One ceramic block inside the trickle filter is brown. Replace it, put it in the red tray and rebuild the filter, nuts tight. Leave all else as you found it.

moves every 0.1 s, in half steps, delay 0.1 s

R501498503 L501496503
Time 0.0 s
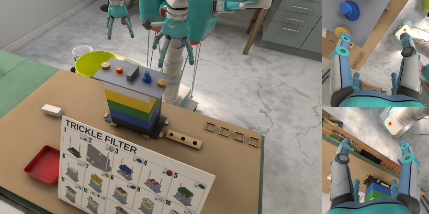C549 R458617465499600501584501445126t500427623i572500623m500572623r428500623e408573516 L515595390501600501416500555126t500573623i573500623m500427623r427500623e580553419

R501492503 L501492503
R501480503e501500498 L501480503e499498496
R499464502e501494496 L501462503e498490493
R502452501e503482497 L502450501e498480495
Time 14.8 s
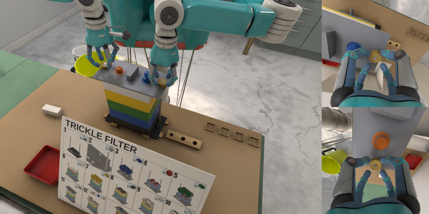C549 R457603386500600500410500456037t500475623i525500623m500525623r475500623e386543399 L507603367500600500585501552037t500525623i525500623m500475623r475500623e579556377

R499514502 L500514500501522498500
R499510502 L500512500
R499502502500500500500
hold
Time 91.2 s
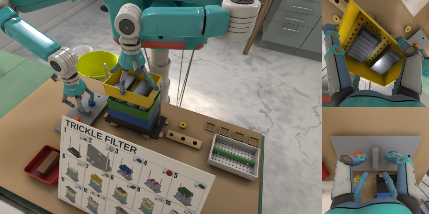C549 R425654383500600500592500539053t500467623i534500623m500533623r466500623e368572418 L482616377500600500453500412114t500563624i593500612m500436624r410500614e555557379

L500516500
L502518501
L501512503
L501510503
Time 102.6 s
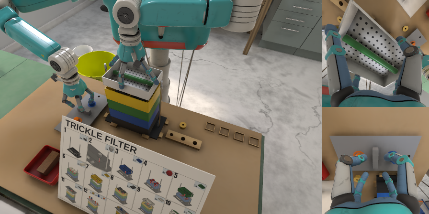C549 R425654383500600500592500539053t500467623i534500623m500533623r466500623e368572418 L482609377500600500452500412114t500564624i592500612m500436624r410500613e555551380

L501510503
L499510502
L499506502i493500505
hold
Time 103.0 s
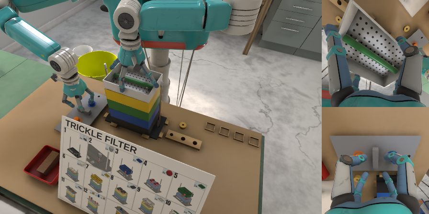C549 R425654383500600500592500539053t500467623i534500623m500533623r466500623e368572418 L482612377501600500452500412115t500564624i592500612m500436624r410500613e554553380

hold
R501512503i499500500m500499500r501500500 Li495500504
R501528503t500503500i494500499m500494499r505500499
R501536503t500502500i497500500m500497500r503500500
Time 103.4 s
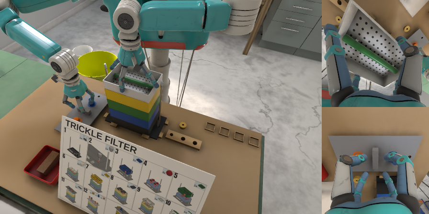C549 R425656383500600500592500539053t500467623i533500623m500533623r467500623e368573418 L482612377501600500452500412115t500564624i592500612m500436624r410500613e554553380

R501538503t500502500i495500499m500496499r504500499 Li493500505
R501530503t500507498i490500497m500490497r510500497
R499520502t500501500i498500500m500498500r502500500
R499510502t500505499i493500499m500493499r507500499 Li495500504
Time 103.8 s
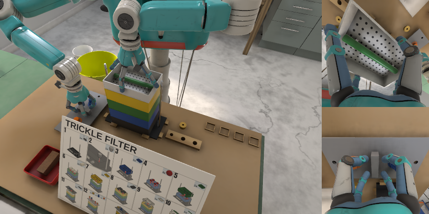C549 R425664383500600501592500539040t500472622i526500621m500525621r474500621e369578417 L482612377501600500452500412114t500564624i592500612m500436624r410500613e554553380

Rt500497502i505500502m500506502r495500502
hold
Li493500505
Rt500504500i497500501m500497501r503500501 L501500503t500475502i496500503m500538499r504500503
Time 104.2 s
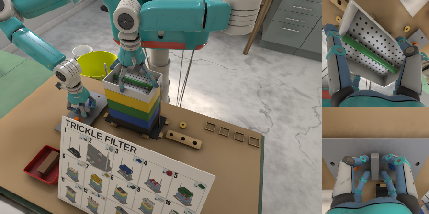C549 R425665383500600500592500539046t500470623i529500623m500529623r471500623e370579417 L482612377501600500452500412115t500564624i592500612m500436624r410500613e554553380

Rt500506499 Lt500492502i498500501m500513502r501500501
Rt500506500i495500500m500495500 Lt500501500i499500500m500499500r501500500
Rt500505500i494500500m500494500r505500500 Lt500502500i501500499m500498500r501500500
Rt500504501i494500500m500494500r506500500 Lt500502500i503500497m500497501
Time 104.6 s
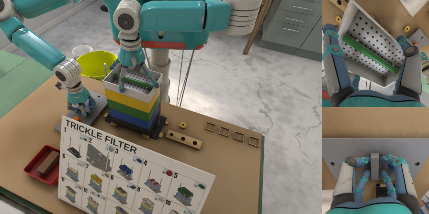C549 R425665383500600500592500539036t500476623i525500623m500525623r475500623e370579417 L482612377500600500452500412119t500566624i593500611m500434624r409500613e554553380

Rt500505500i494500500m500494500r506500500 Lt500503500i504500497m500497501r501500501
Rt500505500i494500500m500494500r506500500 Lt500506500i500500501m500496500r498500499
Rt500501500i494500500m500494500r506500500 Li500500501m500497499r497500498
Ri499500499m500494499r501500499 Lt500503500i499500500m500497499r496500497
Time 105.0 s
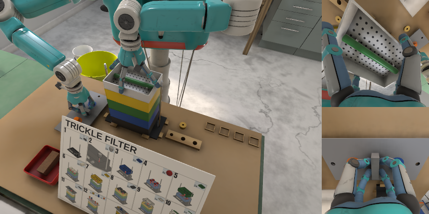C549 R425665383500600500592500539025t500480624i519500624m500519624r480500624e370579417 L482613377500600500452500412126t500573623i595500610m500430624r407500611e555553380

Rt500508496i490500495m500491495r510500495 Li501500499
Rt500515493i482500490m500483490r518500490 Lt500499500i502500498r498500498
Rr519500490
R502494501r518500491 L499494502i503500497
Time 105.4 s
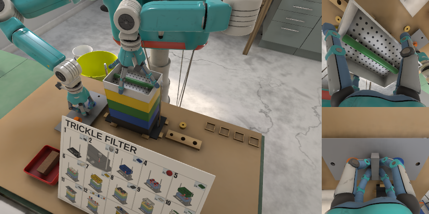C549 R425665383500600500592500539021t500482623i516500623m500516623r482500623e370579417 L482613377500600500452500412126t500573624i594500610m500427623r405500610e555553380

R502480501 L499482502r497500498
R500460500 L502466501r498500498
R499436502 L504444501r497500498
R501414503t500513494i482500491m500483491 L510430502500498500500
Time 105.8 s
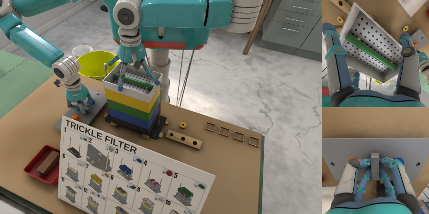C549 R425659383500600500592500539021t500482623i516500623m500516623r482500623e369577417 L483608377500600500452500412126t500572623i594500610m500427623r405500609e555551380

R501396503t500515492i480499489m500481489r520499489 L539436504502492501500
R501390503t500516491i478499487m500479487r522499487 L573452503500488500500
R503388503t500517491i477499487m500478487r523499487 L596472501500484500500
R501386503r523499487e492436516 L602488501500484500500
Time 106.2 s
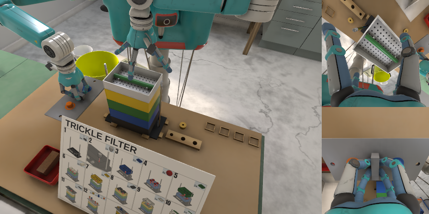C549 R425638383500600500592500539020t500483623i516500623m500516622r483500622e367565419 L493596377500600500458500409126t500572623i594500610m500427623r405500609e563544379

R499388502r523499487e496436516 L602494501500484500500
R501388503 L601496503500482500500
R505388504500504500500 L604496502501482498500e600494517
R510388502500508500500 L604494502501484498500
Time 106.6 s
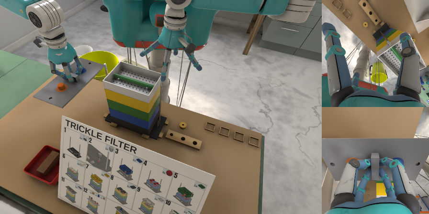C549 R425614383500600500592500539020t500483623i516500623m500516622r483500622e366552423 L516595377499600500471499404126t500572623i594500610m500427623r405500610e586544380

R526394499500520500500 L603494503501484498500
R544402497500534500500 L602494501500482500500
R567416492501552498500 L604494500500482500500
R584434490501566498500 L604496502501484498500
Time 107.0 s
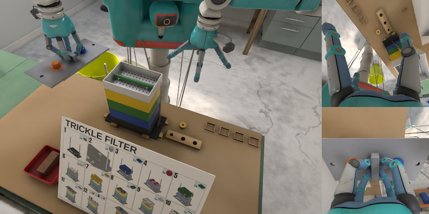C549 R435591382500600500599500514020t500483623i516500623m500516622r483500622e371543416 L541594377499600500485500401126t500572623i594500610m500427623r405500610e613543389

R598456489501578498500 L604494502501484498500
R604474489501584498500 L599494502500484500500
R609488488502588501500 L595494503500484500500
R609494488502588501500e590476433 L587494502500486500500
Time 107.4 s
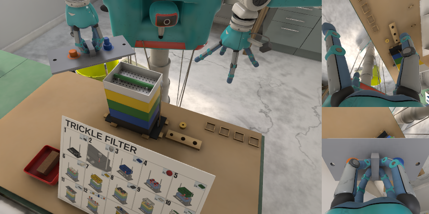C549 R454585379500600500592500462020t500483623i516500623m500516622r483500622e383540403 L560594377500600500496500400126t500572623i594500610m500427623r405500610e627543399

R607498488501588498500e592472446 L566494501501488498500
R602502490499584497500 L542496502501492498500
R579528493501566498500i477499486r523499487 L520496503
R553554494500544500500
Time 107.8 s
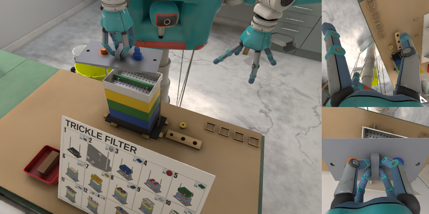C549 R478588376500600500549501413020t500483623i516500623m500516622r483500622e406535388 L573593377500600500503500400126t500572623i595500610m500427623r405500610e637542411

R525554496498522499500
R506540500 L497498501
R499520504i477499486r523499487
Ri477499486r523499487
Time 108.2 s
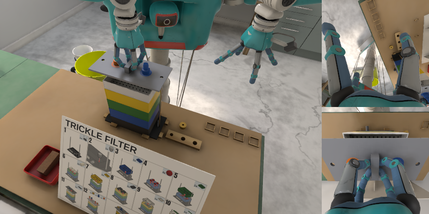C549 R481597375500600500540500408020t500483623i516500623m500516622r483500622e409540385 L573593377500600500503500400126t500572623i595500610m500427623r405500610e637542411

Ri477499486r523499487
Ri477499486r523499487
Ri477499486r523499487
R499496502i477499486r523499487 Li499500501r502500502
Ri477499486r523499487 Li491500507r509500507
Ri477498486r523498487 Li483500511r517500511
Ri477498486r523498487 Li480500512r520500512
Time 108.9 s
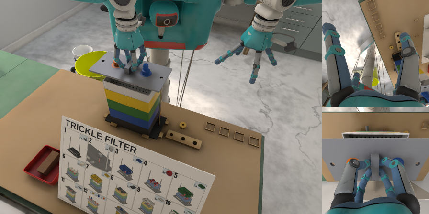C549 R481597375500600500540500408020t500483623i516500623m500516622r483500622e409540385 L573593377500600500503500400126t500572623i593500612m500427623r407500612e637542411

Ri477498486r523498487
Ri477498486r523498487
Ri477498486m499478487r523498487
Ri477498486m499478487r523498487
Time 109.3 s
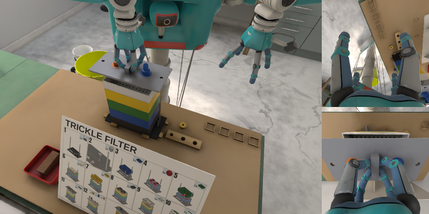C549 R481597375500600500540500408020t500483623i516500623m500516622r483500622e409540385 L573593377500600500503500400126t500573623i574500623m500427623r426500623e637542411

Ri477498486m499478487r523498487 Lt500496500i495500500m500504500r505500500
R502502505503502499500i477498486m499478487r523498487 Lt500488500i487500500m500512500r513500500
R503508510504502499500i477498486m499478487r523498487
R502510507i477498486m499478487r523498487 Lt500491499i490500499m500510499r510500499
R501508504i477498486m499478487r523498487 Lt500494499i490500499m500510499r510500499
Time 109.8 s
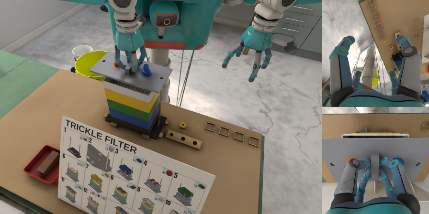C549 R481599376500600502539502408020t500483623i516500623m500516622r483500622e410541385 L573593377500600500503500400109t500561624i561500624m500439624r439500624e637542411

R499508502i477498486m499478487r523498487 Lt500494500i489500500m500511500r510500500
R499508502i477498486m499478487r523498487 Lt500494500i489500500m500512500r511500500
R499504502i477498486m499478487r523498487 Lt500494500i488500500m500512500r512500500
Ri477498486m499478487r523498487 Lt500493500i489500500m500512500r511500500
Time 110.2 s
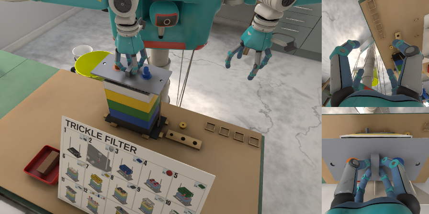C549 R481601376500600502539502408020t500483623i516500623m500516622r483500622e409542385 L573593377500600500503500400092t500555623i551500623m500449623r449500623e637542411

Ri477498486m499478487r523498487 Lt500492500i488500500m500512500r512500500
Ri477498486m499478487r523498487 Lt500491500i488500500m500512500r512500500
Ri477498486m499478487r523498487 Lt500492500i488500500m500512500r512500500
Ri477498486m499478487r523498487 Lt500489500i494500500m500505500r505500500
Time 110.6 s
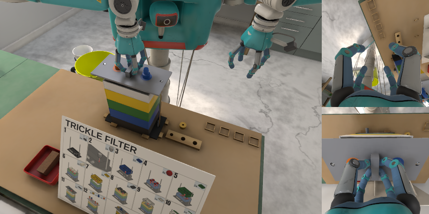C549 R481602376500600502539502408020t500483623i516500623m500516622r483500622e409542385 L573593377500600500503500400066t500544623i535500623m500465623r464500623e637542411

R501496503i477498486m499478487r523498487 Lt500488500i494500500m500505500r506500500
Ri477498486m499478487r523498487 Lt500488500m500503500
Ri477498486m499478487r523498487 Lt500498499i493500498m500507498r507500498
R501500503i477498486m499478487r523498487 Lt500498500i499500500m500502500r502500500
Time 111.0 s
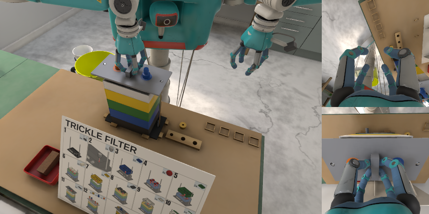C549 R481602377500600502539501408020t500483623i516500623m500516622r483500622e409542385 L573593377500600500503500400047t500531623i529500623m500471623r471500623e637542411

R501506503i477498486m499478487r523498487 Lt500496499i495500499m500504499r505500499
R503512503i477498486m499478487r523498487 Lt500488497i488500496m500512496r512500496
R501514503i477498486m499478487r523498487 Lt500499500i501500500m500499500r499500500
R501512503i477498486m499478487r523498487 Lt500501501m500496501
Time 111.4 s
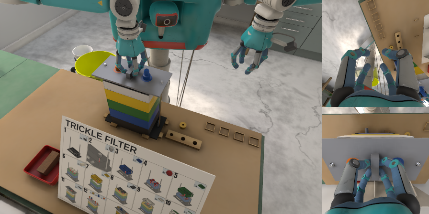C549 R482604377500600502539501408020t500483623i516500623m500516622r483500622e410544384 L573593377500600500503500400032t500524621i521500621m500479621r479500621e637542411

Ri477498486m499478487r523498487
Ri477498486m499478487r523497487 Li504500501
Ri477497486m499478487r523497487
Ri477497486m499478487r523497487
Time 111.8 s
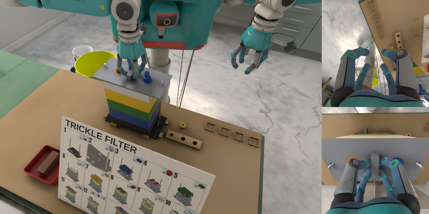C549 R482605377500600502539501408021t500482623i516500623m500517623r482500623e410544384 L573593377500600500503500400042t500528623i527500623m500473623r473500623e637542411

R499498502t500510495i485498493m499486494r514498494
Rt500502499i497500499m500497499r503500499
Rt500499500i501500500m500501500r499500500
Rt500498500i502500500m500502500r498500500
Rt500497500i503500500m500503500r497500500
Rt500494500i507500500m500507500r494500500
Rt500491500i511500500m500510500r491500500
Rt500494500r493500500
Ri505500500m500505500r496500500
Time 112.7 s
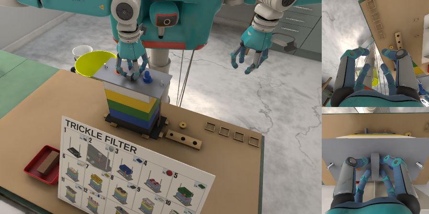C549 R482605377500600502539501408038t500474623i525500623m500525623r475500623e410544384 L573593377500600500503500400042t500528623i527500623m500473623r473500623e637542411

Ri501500500m500501500r499500500
R500492500 L496504501500498500500
R500478500 L487520500500494500500
R498460499500498500500 L474540497500490500500
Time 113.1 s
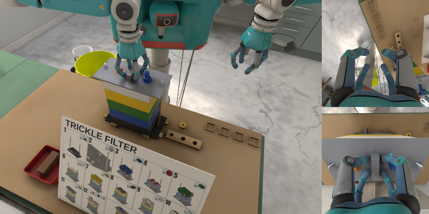C549 R482605377500600502539502408042t500472623i528500623m500528623r472500623e410544384 L572594376500600500504500400042t500528623i527500623m500473623r473500623e636543410

R495438496500494500500 L460562494499486502500e474526461
R485440482500484500500 L451578493499482502500e468532454
R468476452500466500500 L447586493500478500500
R453512430498450499500 L444588490500478500500
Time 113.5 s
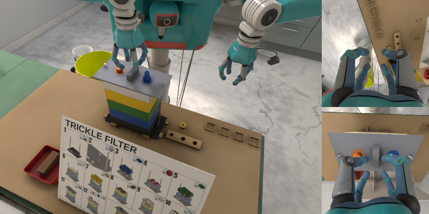C549 R480595375500600502545501411042t500472623i528500623m500528623r472500623e409539386 L565607375500600500514500401042t500528623i527500623m500473623r473500623e632548403

R446532421498444499500e471530504 L442592490499478502500
R445542423498442499500 L443590492499478502500
R449550430498438499500 L445588493500478500500
R449558441498436499500 L445588493498478499500
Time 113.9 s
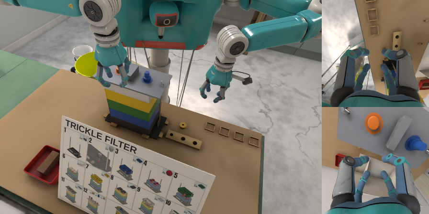C549 R468602356500600502579501439042t500472623i528500623m500528623r472500623e402548387 L551630373500600501532501405042t500528623i527500623m500473623r473500623e618564390

R447570453498434499500 L444590490497478501500
R451580470497432501500 L446590491499478502500
R458588487496434501500e476542508 L447584493500480500500
R461592501498438499500 L455572494500484500500
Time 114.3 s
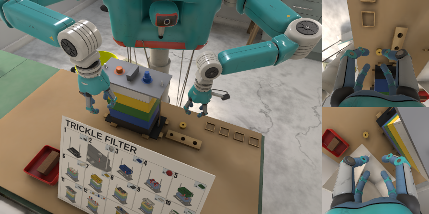C549 R457619347500600501599500484042t500472623i528500623m500528623r472500623e397558388 L539650371500600501547501412042t500528623i527500623m500473623r473500623e606578385

R464592512498440499500 L467550497497488501500
R468594518497442501500 L481532499497492501500
R471592521497442501500 L491512501
R471592521498444499500 L497500501500498500500
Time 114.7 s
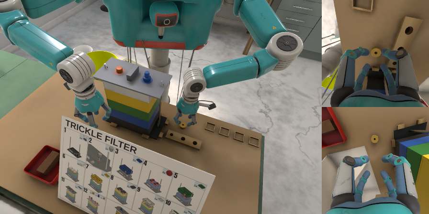C549 R450640350500600500596500529042t500472623i528500623m500528623r472500623e392568391 L533660370500600500554500416042t500528623i527500623m500473623r473500623e601584384

R472586519498448499500
R475574516498456499500e492528510
R483552513499468502500
R491530507499480502500
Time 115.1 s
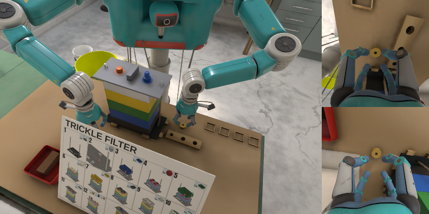C549 R444658354500600500579500561042t500472623i528500623m500528623r472500623e391575393 L533660370500600500555500416042t500528623i527500623m500473623r473500623e600584384

R496512505
hold
hold
hold
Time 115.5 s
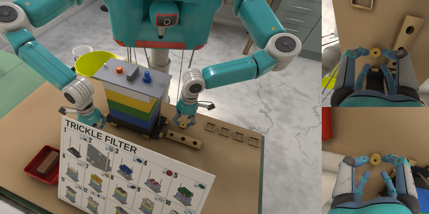C549 R443660354500600500575500566042t500472623i528500623m500528623r472500623e390576393 L533660370500600500555500416042t500528623i527500623m500473623r473500623e600584384

hold
R500508500 L500510500
R500520500 L502522501
R501528503 L502530501
R501528503 L500530500
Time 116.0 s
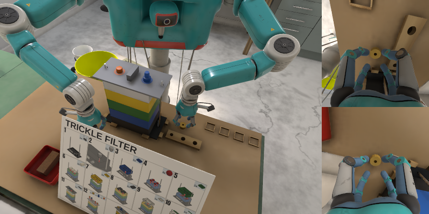C549 R443663354500600500576500565042t500472623i528500623m500528623r472500623e391578393 L533663370500600500555500416042t500528623i527500623m500473623r473500623e600586385

R499524502 L499524502
R499516502 L499516502e496506501
L500508500e496500499
R499500502
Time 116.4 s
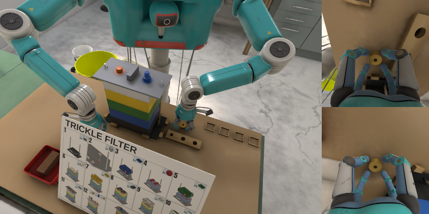C549 R443668354500600500576500565042t500472623i528500623m500528623r472500623e392581393 L533669370500600500555500416042t500528623i527500623m500473623r473500623e599589385

L501498503
hold
Rt500504500i496500500m500496500r504500500 Lt500496500i496500500m500503500r503500500
Rt500511500i489500500m500489500r511500500 Lt500489500i489500500m500511500r510500500
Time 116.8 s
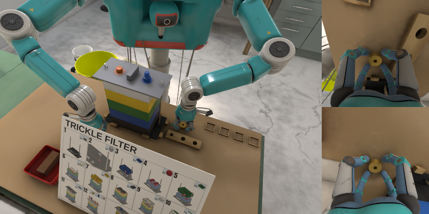C549 R443669354500600500576500566042t500472623i528500623m500528623r472500623e392581393 L533669370500600500555500416042t500528623i527500623m500473623r473500623e599589385

Rt500504499i494500499m500495499r505500499 Lt500497499i495500499m500505499r505500499
Rt500502500i497500500m500498500r502500500 Lt500498500i498500500m500502500r502500500
Rt500501500i499500500m500499500r501500500 Lt500496500i496500500m500500501r504500500
Rt500505499i494500498m500494498r506500498 Lt500496501m500499501r503500501
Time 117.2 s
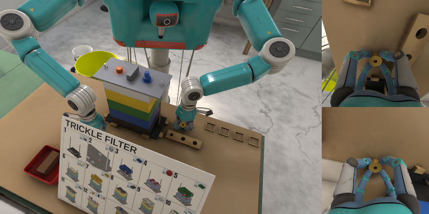C549 R443669354500600500576500566030t500478623i521500623m500521623r478500623e392581393 L533669370500600500555500416030t500522623i521500623m500478623r478500623e599589385

Rt500503500i497500500m500497500r503500500 Lt500496500r504500500
Ri497500499m500498499r502500499 Lt500499499i497500499m500504499r503500499
Rt500504498i493500497m500493497r506500497 Lt500495497i492500496m500509496r508500496
Rt500508496i488500494m500488495r512500495 Lt500492496i487500494m500514494r513500494
